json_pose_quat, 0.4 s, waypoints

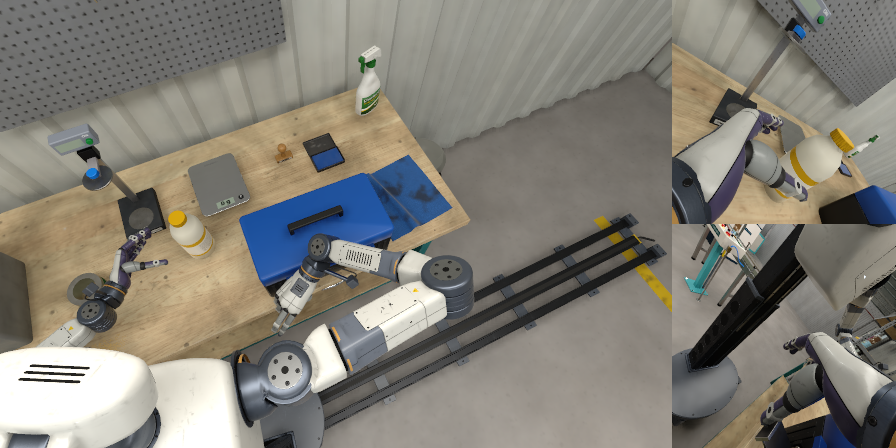R 243 -231 115, -11 34 -93, -64 69 33, 96, tips 15 -12 123, 23 106 124, 6 106 125, -10 40 66, -21 39 60. L 527 100 147, 35 -91 -21, -93 -36 0, 96, tips 15 12 123, 21 -106 124, 4 -106 125, -13 -107 122, -28 -104 102. Base. Camera 5 -296 1130, 41 -11 -90, -27 -96 -1
{"right": {"position": [0.243, -0.231, 0.115], "rotation": [0.007, -0.347, 0.920, 0.183], "gripper": 0.096, "thumb": [0.015, -0.012, 0.123], "index": [0.023, 0.106, 0.124], "middle": [0.006, 0.106, 0.125], "ring": [-0.010, 0.040, 0.066], "little": [-0.021, 0.039, 0.060]}, "left": {"position": [0.527, 0.100, 0.147], "rotation": [0.357, 0.641, -0.439, 0.519], "gripper": 0.096, "thumb": [0.015, 0.012, 0.123], "index": [0.021, -0.106, 0.124], "middle": [0.004, -0.106, 0.125], "ring": [-0.013, -0.107, 0.122], "little": [-0.028, -0.104, 0.102]}, "base": [0.000, 0.000, 0.000]}

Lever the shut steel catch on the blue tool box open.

{"right": {"position": [0.233, -0.231, 0.137], "rotation": [0.009, -0.349, 0.919, 0.184], "gripper": 0.077, "thumb": [0.015, 0.001, 0.124], "index": [0.023, 0.090, 0.126], "middle": [0.006, 0.092, 0.125]}, "left": {"position": [0.535, 0.079, 0.142], "rotation": [0.358, 0.641, -0.439, 0.519]}}
